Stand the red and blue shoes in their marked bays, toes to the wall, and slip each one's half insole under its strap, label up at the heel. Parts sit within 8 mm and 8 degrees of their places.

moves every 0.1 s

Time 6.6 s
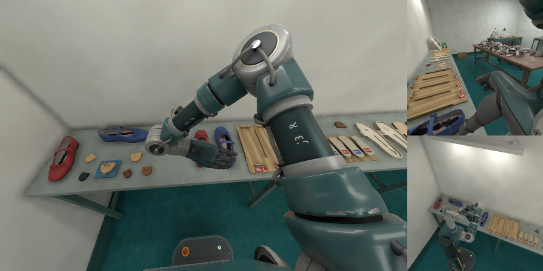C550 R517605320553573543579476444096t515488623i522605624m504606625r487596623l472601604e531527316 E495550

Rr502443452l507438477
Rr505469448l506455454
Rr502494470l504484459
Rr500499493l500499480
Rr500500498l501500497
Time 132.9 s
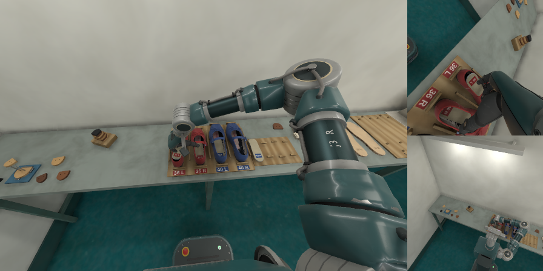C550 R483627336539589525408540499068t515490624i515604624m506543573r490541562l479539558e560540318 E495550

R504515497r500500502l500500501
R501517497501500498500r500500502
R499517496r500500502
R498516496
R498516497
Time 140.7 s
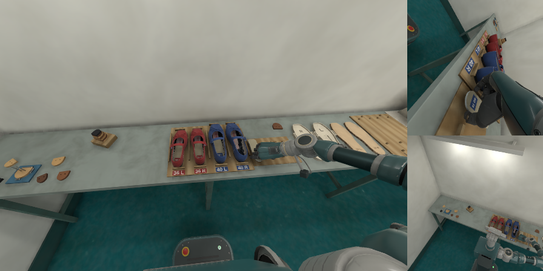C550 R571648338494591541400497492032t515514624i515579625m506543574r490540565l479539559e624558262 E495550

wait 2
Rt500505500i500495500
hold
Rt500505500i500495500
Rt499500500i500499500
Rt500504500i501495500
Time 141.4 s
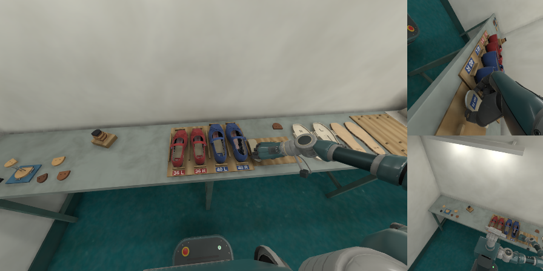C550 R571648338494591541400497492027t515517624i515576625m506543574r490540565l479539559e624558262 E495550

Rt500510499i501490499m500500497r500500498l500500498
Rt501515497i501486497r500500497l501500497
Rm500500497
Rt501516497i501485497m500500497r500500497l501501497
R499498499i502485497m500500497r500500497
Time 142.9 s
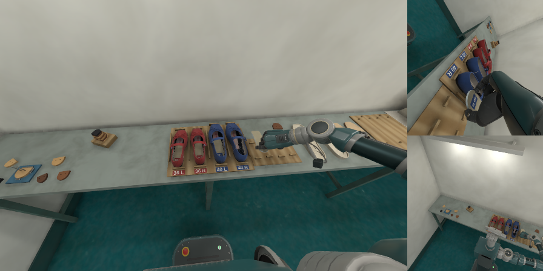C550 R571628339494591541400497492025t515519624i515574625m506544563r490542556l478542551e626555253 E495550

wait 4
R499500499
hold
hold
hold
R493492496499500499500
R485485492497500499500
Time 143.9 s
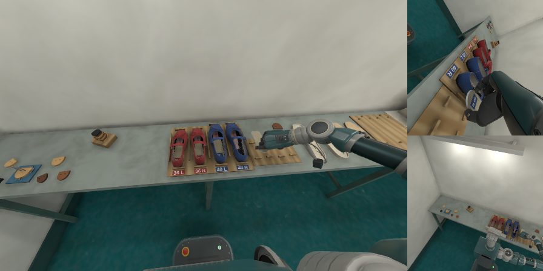C550 R570628338494591541400497492026t515519624i515574625m506545562r490543556l478542551e626555253 E495550

R476479489492500499500
R472480488486499499500
R472483490483498498500
R474488491483498498500
R477490492483499498500
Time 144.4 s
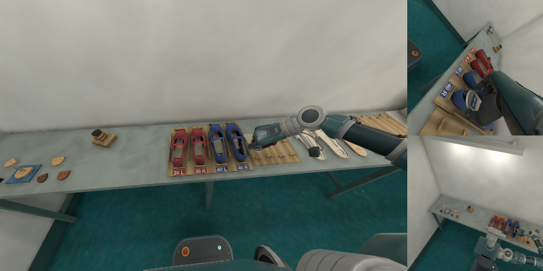C550 R559620333496598520400498491025t515519624i515574625m506545562r490543556l478542551e624553261 E495550

R479491492484499498500
R483492493487499498500
R487494495491499499500
R493497496t502515497
R497499498498500500500
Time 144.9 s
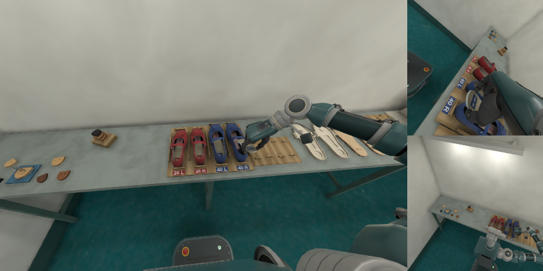C550 R552617329499600501401499490026t515519624i515574625m506545562r490543556l478542551e621552269 E495550

hold
Re500490501
Re499492500
hold
hold
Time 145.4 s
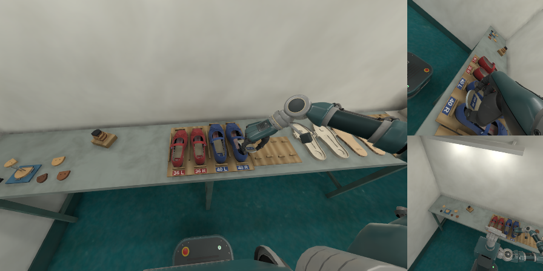C550 R551617329499600500400499490025t516519624i515574625m506545562r490543556l478542551e621550270 E495550

hold
R500510499501499499500
R501519500502499499500
R500522504
R499517509501499500500
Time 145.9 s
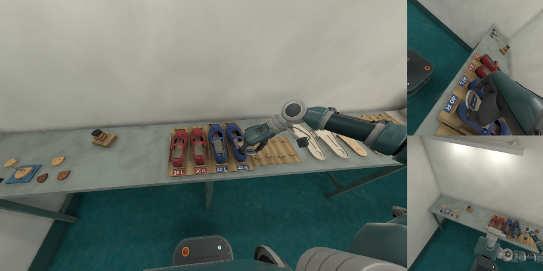C550 R552621330499600502401500489025t516519624i515574625m506545562r490543556l478542551e620551271 E495550

R498514513501499500500
R498512515
R498511516501500500500e492501514
R498510516502500500500e492499514
R498510516
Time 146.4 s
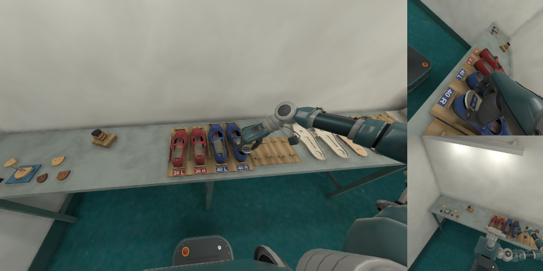C550 R551629338499600503401499488025t516519624i515574625m506545562r490543556l478542551e616552279 E495550

R498511514502500500500
R498511510504501500500
R499509507506501500500
R499508503507500500500
R500508502506500501500
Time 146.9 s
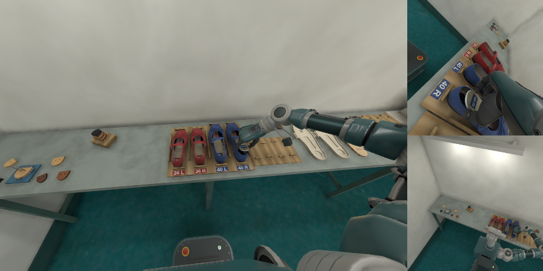C550 R551634343499600510401500488025t516519624i515574625m506545562r490543556l478542551e615554281 E495550

R499505500504500501500
hold
R499500499
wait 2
Rt500508499i500492499
R499499499t499500500i500499500
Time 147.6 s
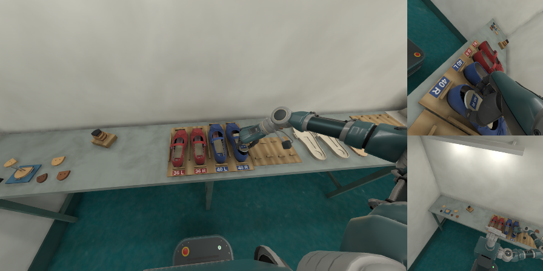C550 R551635344498599513401499488026t515519624i515574625m506545562r490543556l478542551e615554281 E495550

Rt500499500i500501500
R499496499500500499500t501499500i501502500
R500488499501500498500t501499500i500503500
R501481499502500495500t501498500i500503500
R504481499504500491500t500492500i500508500m500499504r500498504l501498502
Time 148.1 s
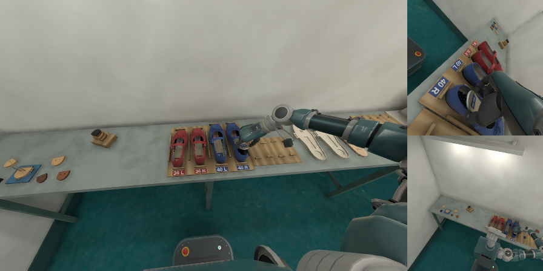C550 R551632344501599514401502488030t516516624i515577625m506545562r490543556l478542551e616553280 E495550

R506486500505500486500t500487500i500513500m500499506r500499503l500499503
R507490501506500483500t500484500i500516500m500500506r500498507l500498506
R507491501507500482500t500483500i500517500m500500506r500499504e497484503
R507491501507501482500t500484498i500515498m500500505r500500504l500500503e497485503
R508492501506501482500m500499504r500500502l501500502e496488505
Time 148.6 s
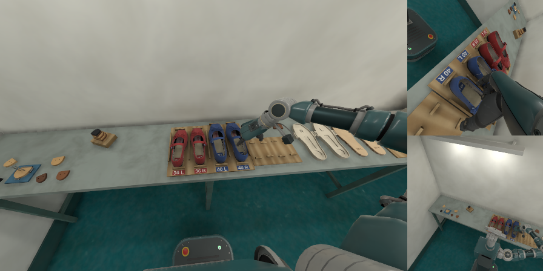C550 R556625345527593525405530490065t515493624i515602625m506544572r490541563l478539557e615545280 E495550

R506498501505500485500t500495499r500500502e496493506
R505505500504500489500e496496506
R503511498503500493500m500500501r500499502l500500501
R502515497
R502516496
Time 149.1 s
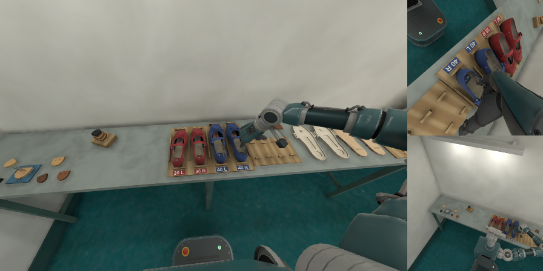C550 R560629346542585530412546493069t515488623i515601625m506543574r490540566l479539559e614545283 E495550

R502515496
R504514497e503513497
R505514498
R506513498
R505510498
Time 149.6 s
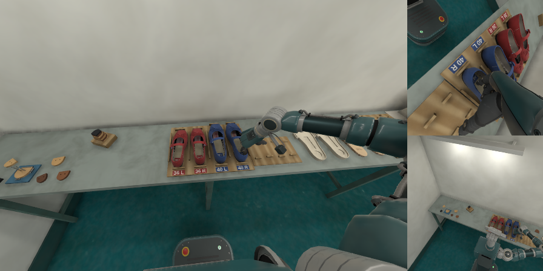C550 R562636345542585530412546493069t515488623i515601625m506543574r490540566l479539560e614549282 E495550

R501498497
R497483496
R494468495
R494463494
R494466495
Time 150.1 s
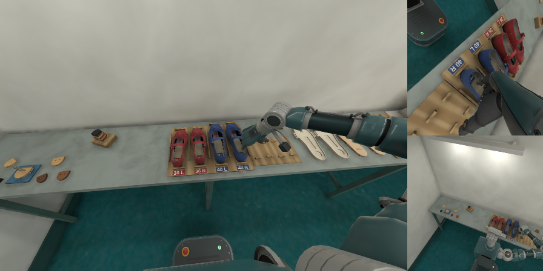C550 R562629344542585530412546493069t515488623i515601625m506543574r490540566l479539560e616547279 E495550

R496476496
R497487498
hold
R499499499
hold
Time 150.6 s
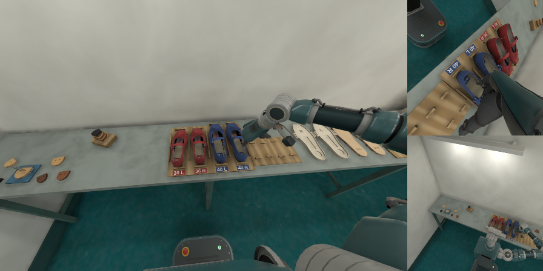C550 R561621343542585530412546493069t515488623i515601625m506543574r490540566l479539560e617546278 E495550

hold
R500486498500500501500
R502473495501500503500
R507466487503499509500
R513469478504498515500
R518475473505498519500
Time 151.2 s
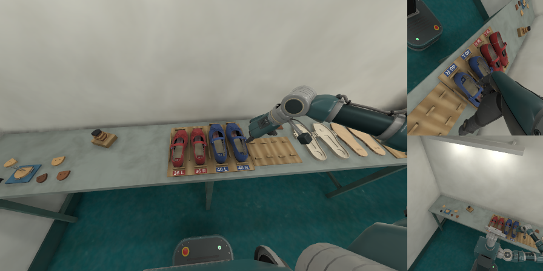C550 R563611340535588532408539493069t515488623i515601625m506543574r490540566l479539560e623547266 E495550

R519481473506498520500
R518486474505499519500
R517488475505499518500
R513490479504499515500e502519456
R509493485503499511500e500515470
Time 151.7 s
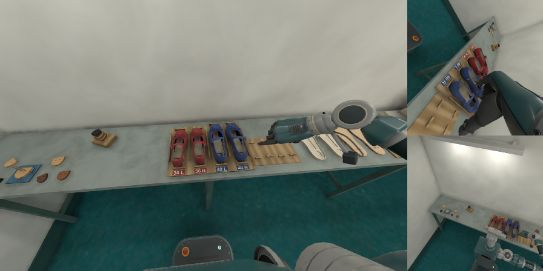C550 R571603327502591542400506493069t515488623i515601625m506543574r490540566l479539560e628557239 E495550

R504496492501499506500e499510486
Re500503494
hold
hold
hold
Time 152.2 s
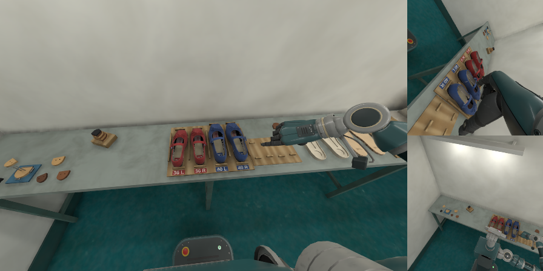C550 R572601325497590543400500492069t515488623i515601625m506543574r490540566l479539560e628559235 E495550

hold
hold
hold
hold
hold
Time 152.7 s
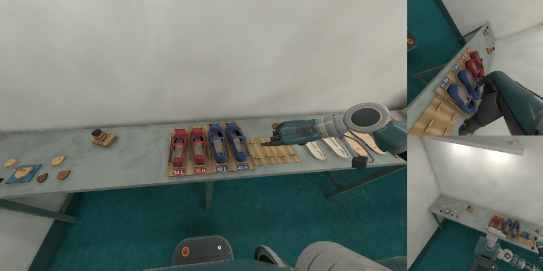C550 R572602325497590543400500492069t515488623i515601625m506543574r490540566l479539560e628559235 E495550

hold
hold
hold
hold
hold
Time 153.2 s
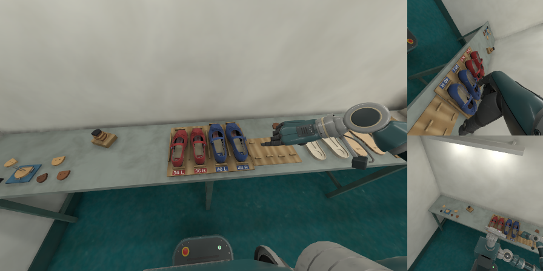C550 R572602325497590543400501492069t515488623i515601625m506543574r490540566l479539560e628559235 E495550

done
